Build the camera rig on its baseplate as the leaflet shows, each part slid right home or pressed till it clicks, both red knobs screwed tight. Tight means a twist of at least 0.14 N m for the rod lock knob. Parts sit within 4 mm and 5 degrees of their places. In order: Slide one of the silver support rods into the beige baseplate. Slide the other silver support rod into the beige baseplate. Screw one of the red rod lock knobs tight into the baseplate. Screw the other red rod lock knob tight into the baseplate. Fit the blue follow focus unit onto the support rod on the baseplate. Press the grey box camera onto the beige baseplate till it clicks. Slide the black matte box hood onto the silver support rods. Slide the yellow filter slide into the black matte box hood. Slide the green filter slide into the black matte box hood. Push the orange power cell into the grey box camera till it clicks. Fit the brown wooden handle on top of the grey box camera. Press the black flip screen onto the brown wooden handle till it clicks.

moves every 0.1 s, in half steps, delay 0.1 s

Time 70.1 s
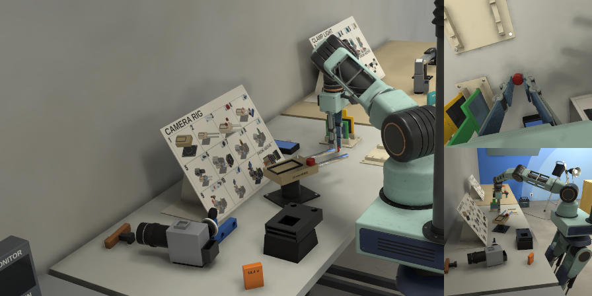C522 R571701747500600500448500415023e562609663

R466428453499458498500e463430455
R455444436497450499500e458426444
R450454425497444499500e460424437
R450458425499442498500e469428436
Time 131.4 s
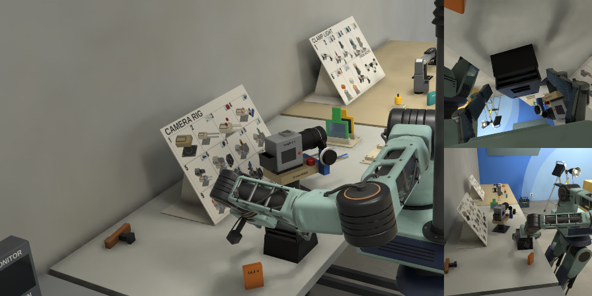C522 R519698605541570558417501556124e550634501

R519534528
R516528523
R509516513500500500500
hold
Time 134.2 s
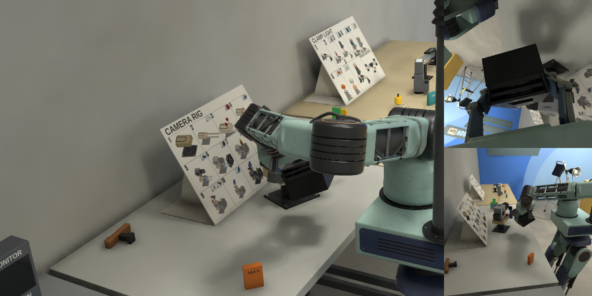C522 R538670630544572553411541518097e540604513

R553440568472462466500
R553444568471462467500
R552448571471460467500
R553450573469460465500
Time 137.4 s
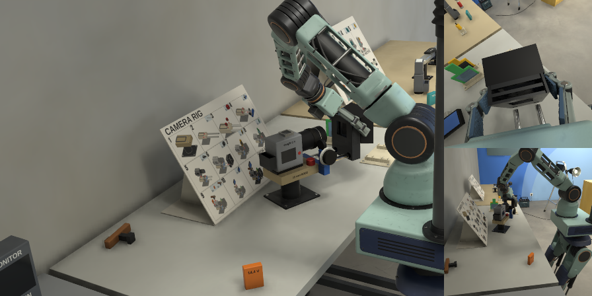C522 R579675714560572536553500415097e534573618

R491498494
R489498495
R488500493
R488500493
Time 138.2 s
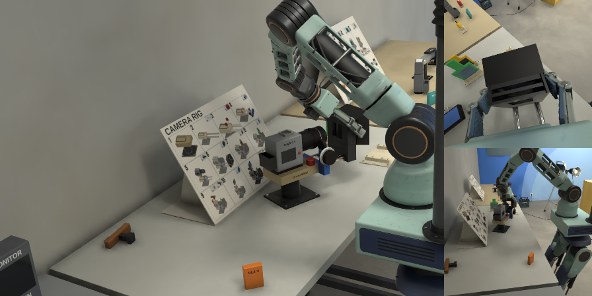C522 R576675711559572536553499415097e533572616

R458500473
R458500473
R463500477500500500500
R471500481
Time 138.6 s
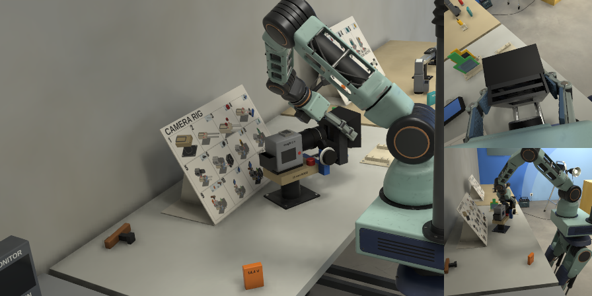C522 R568675706560571537553500415097e531572611

R478500486
R484500491
R492500496
hold
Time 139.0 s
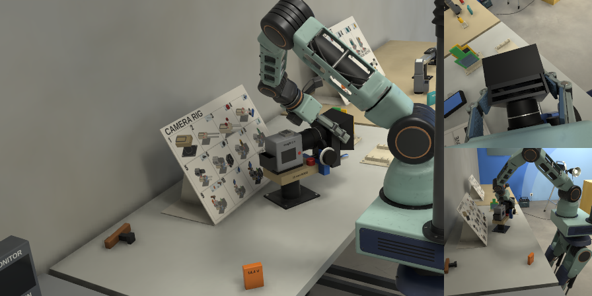C522 R563675703560571537553500415097e530572608

hold
R499498498
hold
hold
hold
R499498498
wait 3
R500500500500500500519
hold
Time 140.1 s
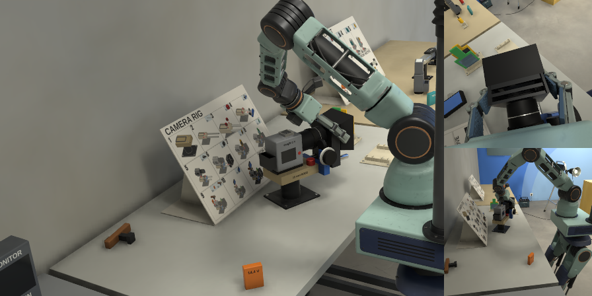C522 R563675703560571537553500415097e530572608

hold
hold
hold
hold
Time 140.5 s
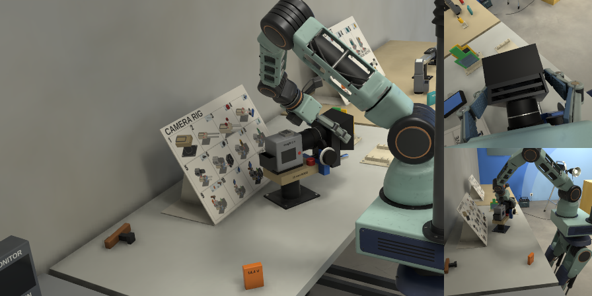C522 R563675703560571537553500415116e530572608

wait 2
R483482490
R464462478501500502500
R451442473503502508500
R444430477507506517500
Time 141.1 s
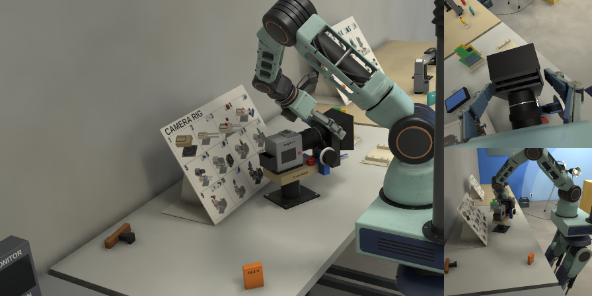C522 R558669700559572537553501415116e531569605

R444422499514512532500
R449424525518518545500
R454436550517520554500
R460450566516522557500
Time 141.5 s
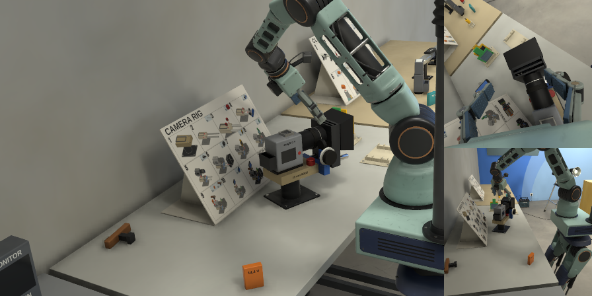C522 R546653702541582541540524412116e542558599

R464472575513524559500
R465494577510526558500
R469514576506526559500
R474528576502526561500
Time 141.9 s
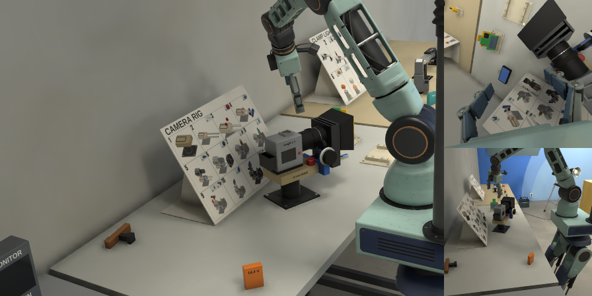C522 R538648718512590543508542410116e552555607

R481536575500526560500
R488542575495526561500e543522582
R491544576490524560500
R494546581487524559500
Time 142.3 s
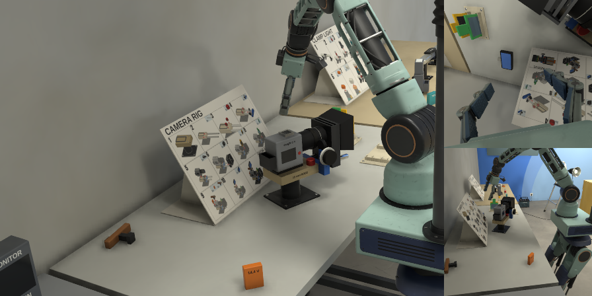C522 R534656734480589541472535410116e559559623

R496550584486524558500
R495552583482520553500
R494544569486514541500
R496536551490510528500
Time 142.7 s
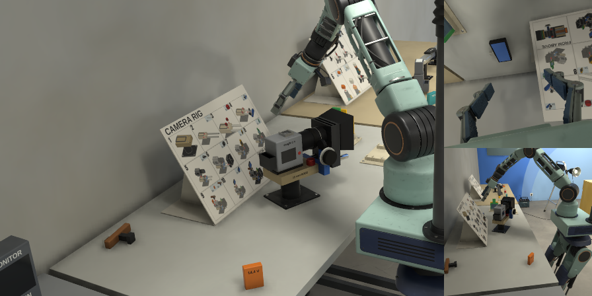C522 R532665752452580536449508414116e570571645

R497520524496504515500
hold
hold
hold
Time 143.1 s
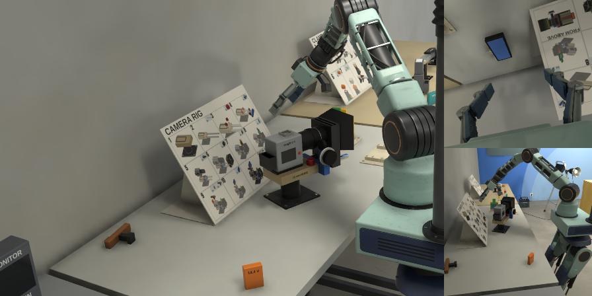C522 R532669757446576535446500416116e575579653

hold
hold
R497502499
hold
hold
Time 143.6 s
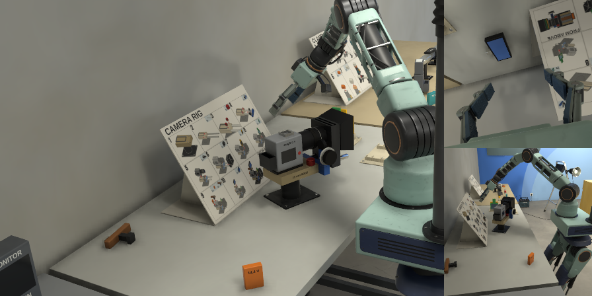C522 R532669757446576535446500416116e575579652

hold
hold
B498497500
B494493500
B489487501
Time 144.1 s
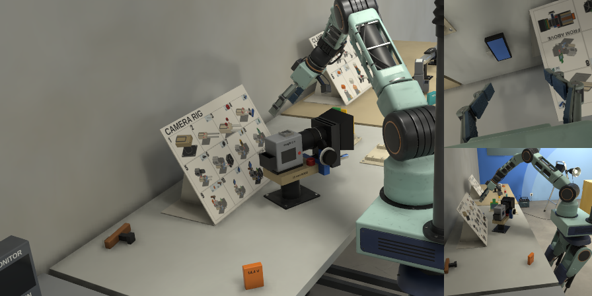C522 R532669757446576535446500416116e575579653

B485482501
B481477501
B477474501
B475470502
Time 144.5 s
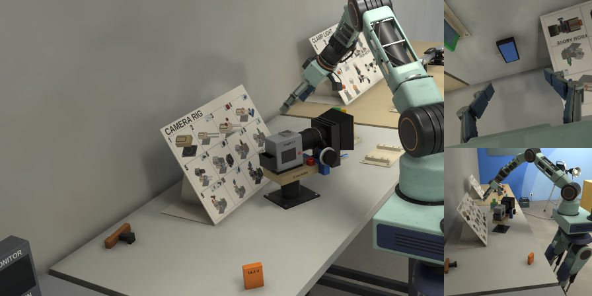C522 R542669760446577535446500416116e584579655

B473468502
B471466502
B470464502
B470464502
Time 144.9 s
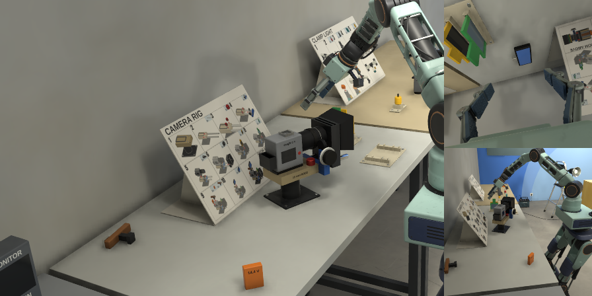C522 R560669765445576534447500415116e601579660

B470464501
B471466501
B472467502
B474470502
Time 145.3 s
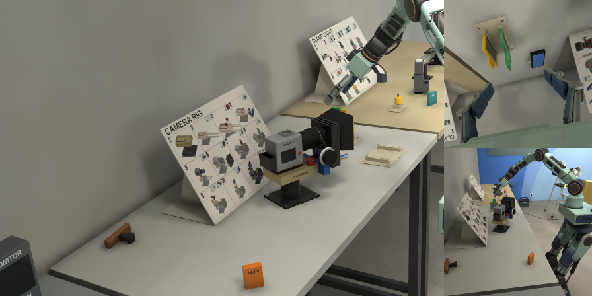C522 R576669770445576534447500415116e621579666

B477473501
B480477501
B484481501
B488486501
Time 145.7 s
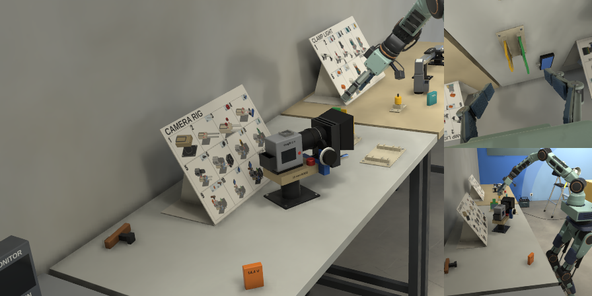C522 R592669774445576534448500415116e636579671

B493491501
hold
hold
hold
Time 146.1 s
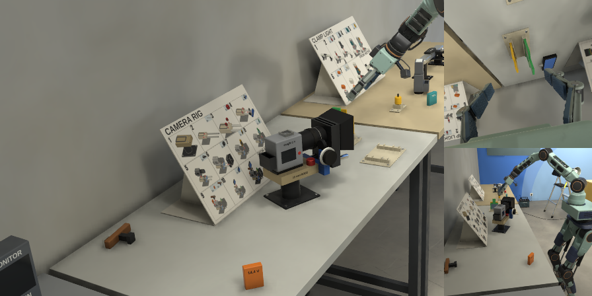C522 R596669776445576534448500415116e641579672

hold
hold
R497514507500500500460
R492528513500502500460
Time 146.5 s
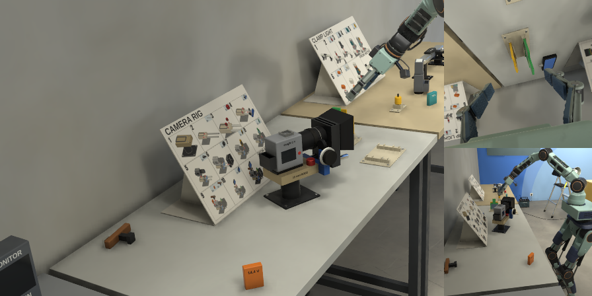C522 R595669776445576534448500415116e640579672

R485540517500502500460
R478538517500502500460
R485524510500502500460
R495508503500500500460
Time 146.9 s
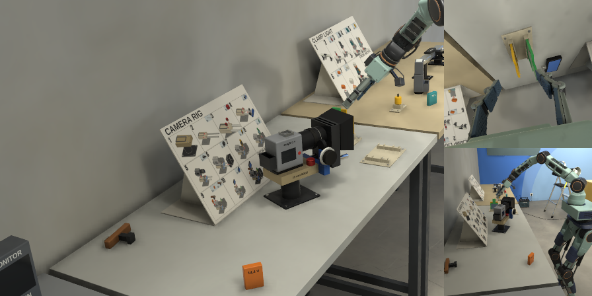C522 R592677779446577534447500415077e639585676

R500498500500500500460
R501500502500500500469
R500500500
hold
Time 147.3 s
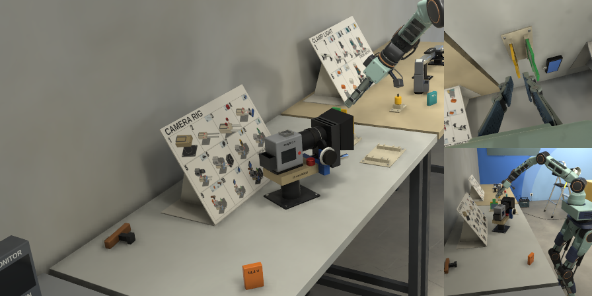C522 R592678779446577534447500415024e638586676

hold
hold
R488516508
R477532516502502499500
R471540517
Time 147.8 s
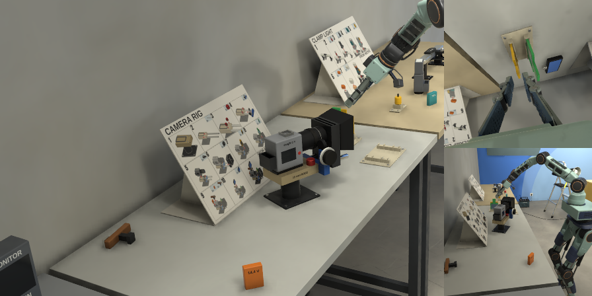C522 R591678779445577534447500415024e638587677

R475534517
R487520509
hold
hold
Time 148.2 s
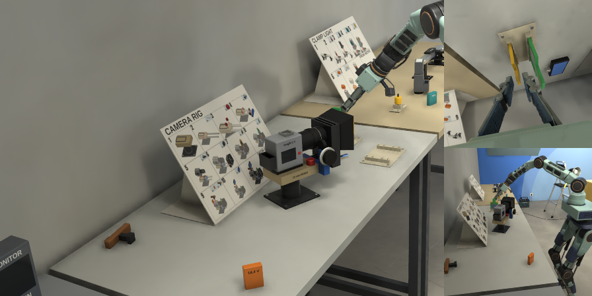C522 R586686783446577535446500416024e635594680

R500500500501500502476
hold
R500500500500500500500
hold
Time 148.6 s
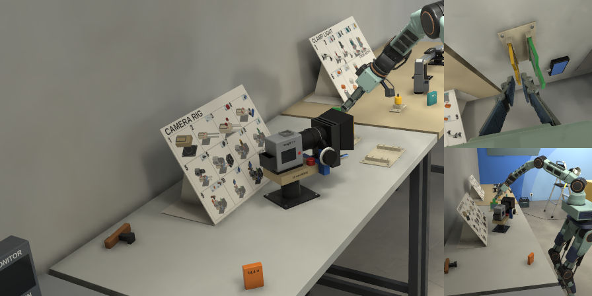C522 R586686783446576535446500416012e636594680

hold
hold
hold
hold
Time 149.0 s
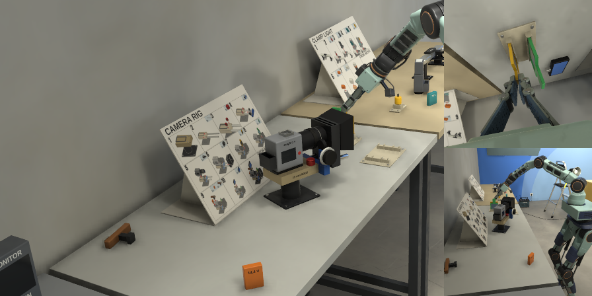C522 R586686783446576535446500416005e636594680

hold
hold
R500498500
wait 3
R501472502
R502442499
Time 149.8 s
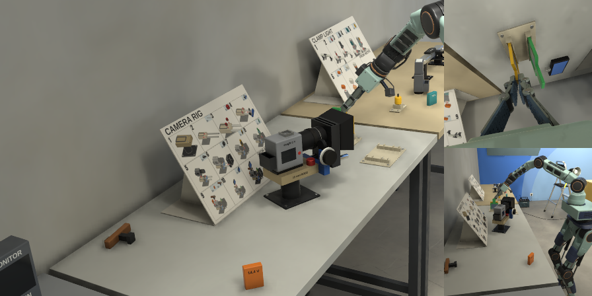C522 R586685783446576535446500416005e636594680

R506416494500504500500
R508406487499508498500
R510400476499510498500
R510400464499512498500e489426440
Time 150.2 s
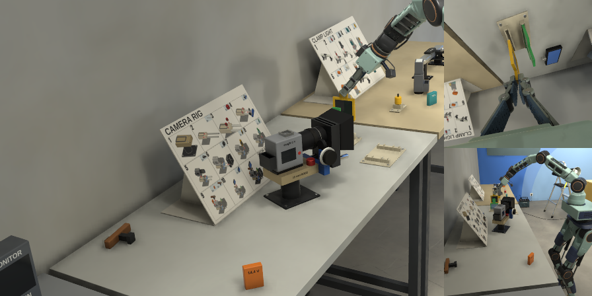C522 R587666781448577537443501418005e635584675

R503408450497514499500e485426431
R492416438497516499500
R477432426499516498500
R466448417500516500500
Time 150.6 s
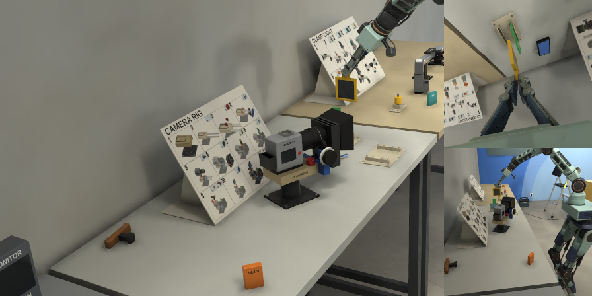C522 R587649771452577542435500424005e633568659

R458460415500516500500
R454462413497516499500
R455460415497516499500
R455460415500516500500
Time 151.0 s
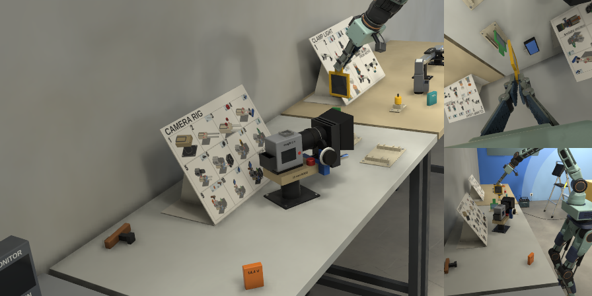C522 R578637751458577548425500434005e630555640

R459460410500516500500
R462464407500514500500
R465472405500512500500
R466480402498512501500
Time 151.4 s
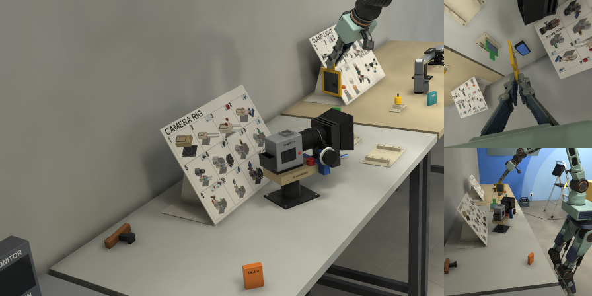C522 R570630733463577553418500442005e631548621

R465486401498508501500
R468492401e527488443
R469500400499502498500e529490454
R469512403e530492466
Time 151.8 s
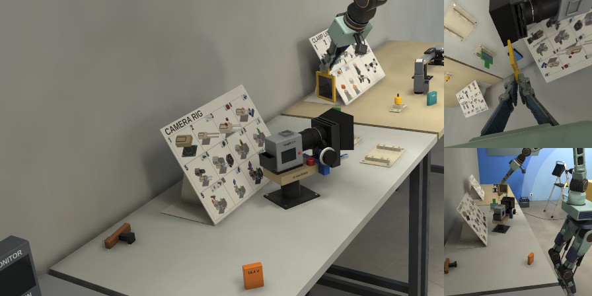C522 R563626709466576555415500447005e637544607

R478530435e507498478
R489544466e487502487
R498532489e487502494
hold
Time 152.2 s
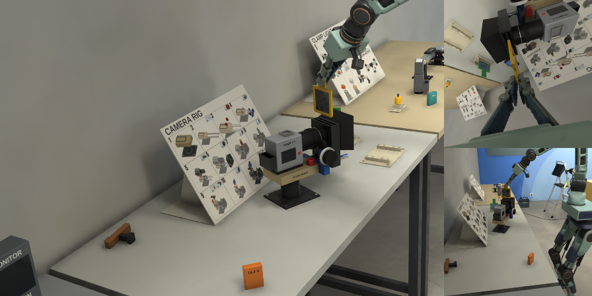C522 R559633697467577555415501448005e639544601

hold
hold
hold
R497504499
R497508499501500502500
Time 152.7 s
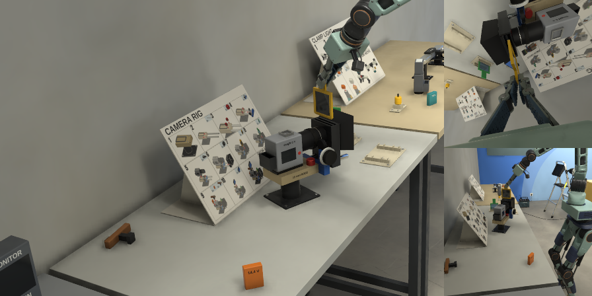C522 R559633697467577555415500448005e638544601

R499512498
R499512498
R499510498
R499510498498500501500
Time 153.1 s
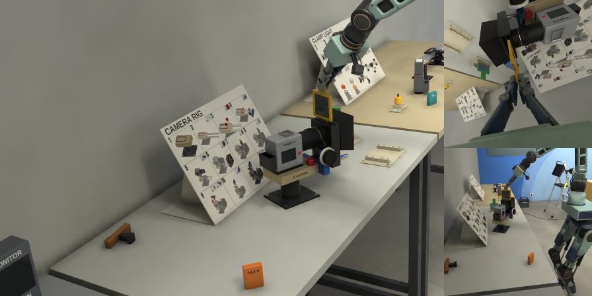C522 R558636697466576555415500448005e637544601

R499510498
R500510500
R500508500
R500508500
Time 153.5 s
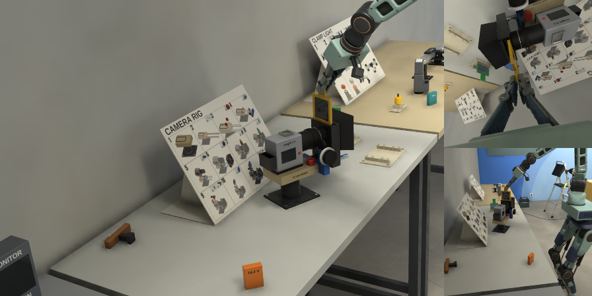C522 R558638697466576555415499448005e636544601

R500508500
R500506500
hold
hold
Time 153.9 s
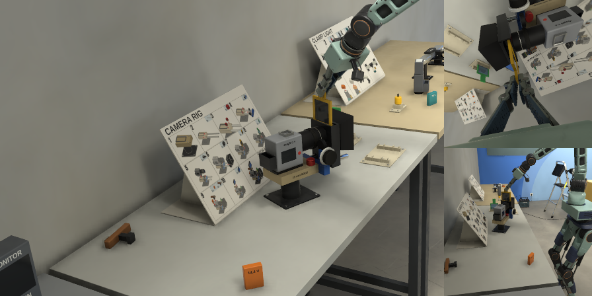C522 R558640697466576555415499448005e634545601

R499504498
R499522498
R499540498
R498552501
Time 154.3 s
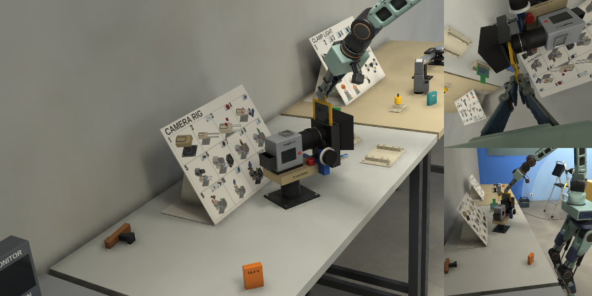C522 R558643697466576555415499448005e633545601

R499554498
R502552499
R500542500
R500532500500500500500
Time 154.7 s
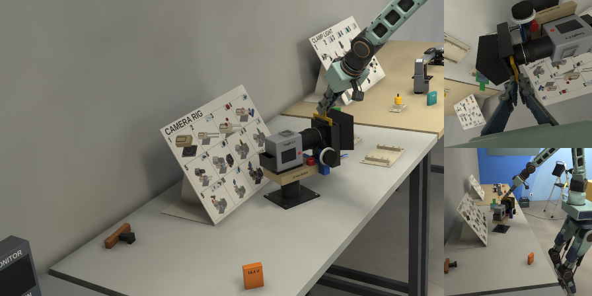C522 R558654697466576555415499448005e626548603

R499520498
R500508500
hold
hold
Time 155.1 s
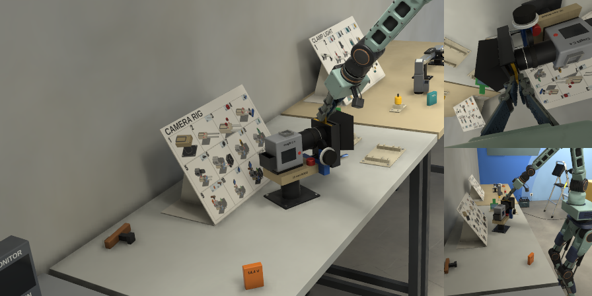C522 R558658697466576555415499448005e623549604

R499502498500500500512
hold
hold
hold
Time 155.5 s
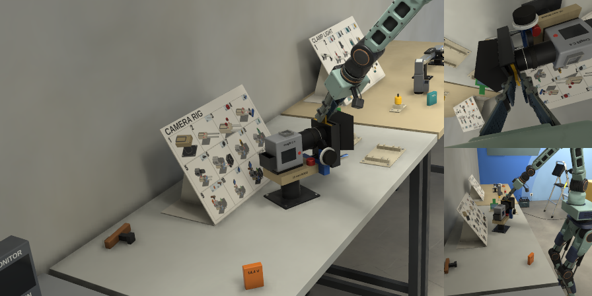C522 R558658697466576555415499448018e623549604

hold
hold
R510480486
R520462479
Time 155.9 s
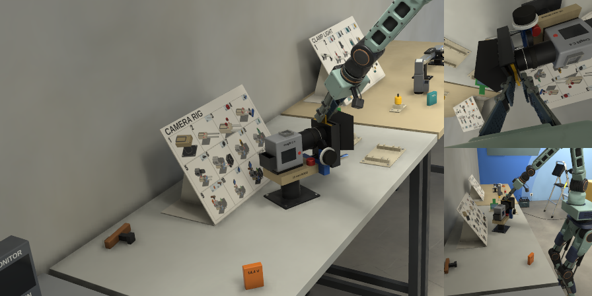C522 R558658696466576555415499448018e623549604

R531454506
R538462547
R537472569500496500500
R535480570499494498500e526496550
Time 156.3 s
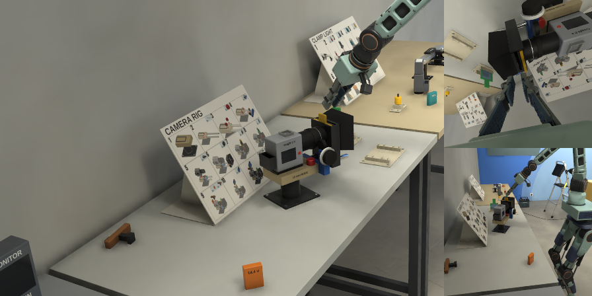C522 R565649701465576555415499447018e632545604

R532484570499492498506e514502546
R527494566500490500500e510504547
R530496569502488499500e508506548
R533502574501486497500e502510554
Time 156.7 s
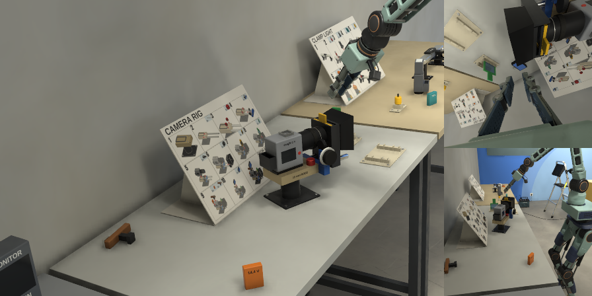C522 R570646714463577552418499443024e637545615

R533510579500484500500e500514565
R535526585500482500500
R537538584500480500500
R538542583500480500500
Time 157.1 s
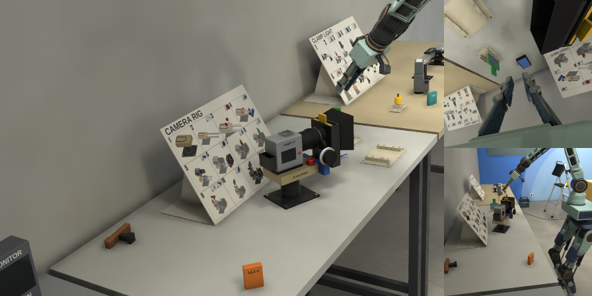C522 R578650733456577546427499432024e637549629

R540540584503480501500
R535538585503482501500
R533536589503482501500
R522538586501484502500
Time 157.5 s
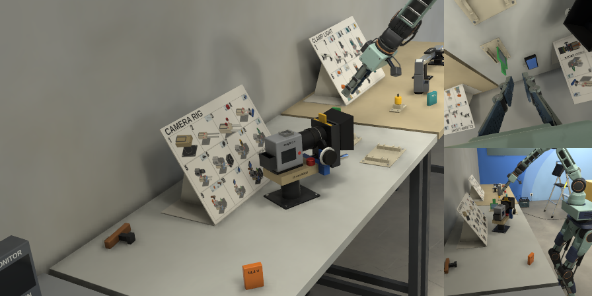C522 R585658749451577540436499423024e638558649

R514546585501486502500
R499550570503490501500
R483548543503494501500
R480532521
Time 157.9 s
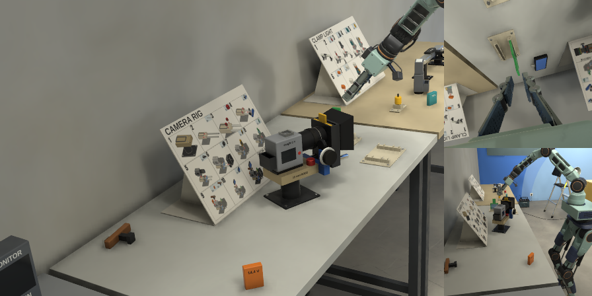C522 R588669768446577534446499416024e639572666

R488514508
hold
R499498498
hold
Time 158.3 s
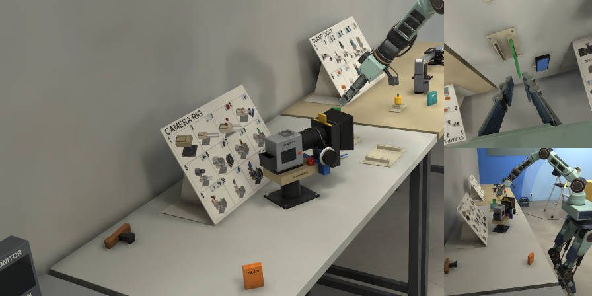C522 R586672770445576535446499416024e638576670

hold
R487516506
R475532512501500497500
R470542516
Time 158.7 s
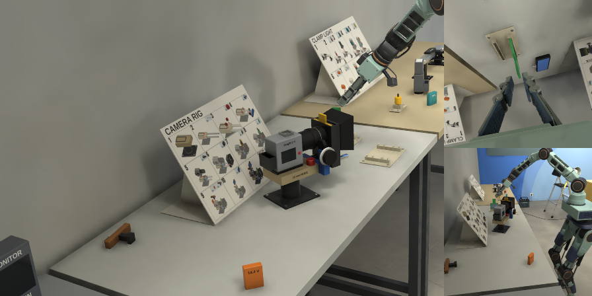C522 R584674770445576535446500416024e638577670

R474536515
R487520509
hold
hold
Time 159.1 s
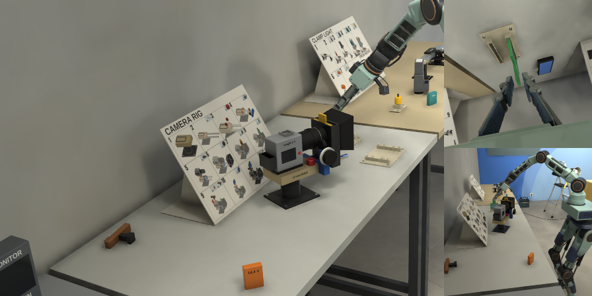C522 R579680773446577535446500416024e634584674

R502500499500500500476
hold
hold
hold
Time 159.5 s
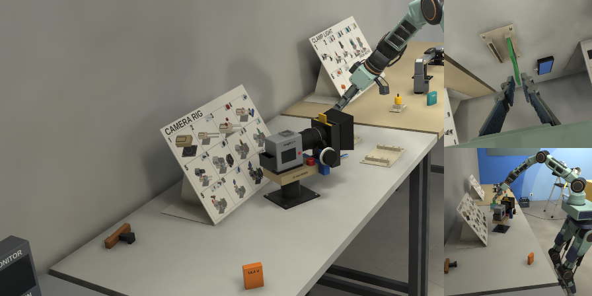C522 R579680773446577535446500416013e634583674

hold
hold
hold
hold
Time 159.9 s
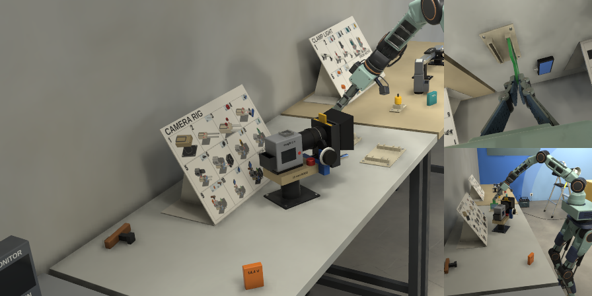C522 R579680773446577535446500416005e634583674

hold
hold
R500472500
R499444498
R498418487500502500500e491458465
